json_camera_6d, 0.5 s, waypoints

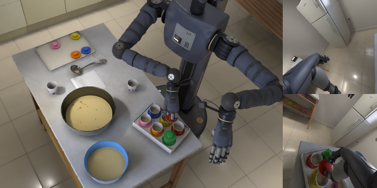R 159 110 1663, -7 59 81, 2 81 -59, 22, tips 14 28 124, 24 65 126, 7 65 126, -10 42 57, -22 41 52. L 296 224 1339, -7 59 80, 17 -79 59, 96, tips 15 12 123, 21 -106 124, 4 -106 125, -13 -107 122, -28 -104 102. Base. Camera 1522, 8 -59 -80
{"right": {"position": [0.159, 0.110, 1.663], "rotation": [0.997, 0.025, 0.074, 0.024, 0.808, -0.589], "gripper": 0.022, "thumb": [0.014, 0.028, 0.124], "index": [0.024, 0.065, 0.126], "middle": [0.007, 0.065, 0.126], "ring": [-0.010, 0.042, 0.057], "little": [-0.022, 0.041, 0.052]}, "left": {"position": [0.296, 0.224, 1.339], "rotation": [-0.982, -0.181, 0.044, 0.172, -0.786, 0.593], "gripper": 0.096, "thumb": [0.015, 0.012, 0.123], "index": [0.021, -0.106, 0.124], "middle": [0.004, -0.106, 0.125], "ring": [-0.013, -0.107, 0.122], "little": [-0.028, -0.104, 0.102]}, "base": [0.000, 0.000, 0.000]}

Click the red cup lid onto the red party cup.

{"right": {"position": [0.201, 0.136, 1.655], "rotation": [0.994, -0.023, 0.111, 0.084, 0.806, -0.586], "gripper": 0.007, "thumb": [0.014, 0.036, 0.122], "index": [0.023, 0.061, 0.125], "middle": [0.006, 0.062, 0.124], "ring": [-0.010, 0.042, 0.057], "little": [-0.022, 0.041, 0.052]}, "left": {"position": [0.296, 0.224, 1.339], "rotation": [-0.982, -0.182, 0.044, 0.172, -0.787, 0.593], "gripper": 0.096, "thumb": [0.015, 0.012, 0.123], "index": [0.021, -0.106, 0.124], "middle": [0.004, -0.106, 0.125], "ring": [-0.013, -0.107, 0.122], "little": [-0.028, -0.104, 0.102]}, "base": [0.000, 0.000, 0.000]}
